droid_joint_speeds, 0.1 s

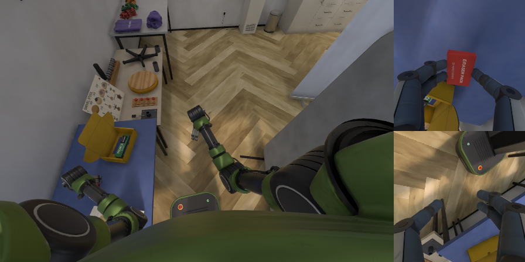R joints -16 10 91 -18 -84 -135, 520 -101 178, -23 13 -97, -84 48 26, 59, tips 0 -39 145, 12 38 147, -12 38 147. L joints 47 -2 94 -25 -64 -121, 359 552 118, 15 -5 -99, -13 99 -7, 38, tips 0 28 144, 12 -27 146, -12 -27 146. Torso joints 784. Base. Camera 98 -12 992, 48 -10 -87, -20 -98 0

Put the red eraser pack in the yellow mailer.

[0.00, 0.00, 0.00, 0.00, 0.00, 0.00, 0.52, 0.000, 0.000, 0.000, 0.000, 0.000, 0.000, 0.000, 0.000, 0.000, -0.66, 0.11, -0.17, -0.26, 0.23, 0.20, 0.81, 0.000, 0.000, 0.000, 0.000, 0.000, 0.000, 0.000, 0.000, 0.000, 0.000, 0.000, 0.000, 0.00]
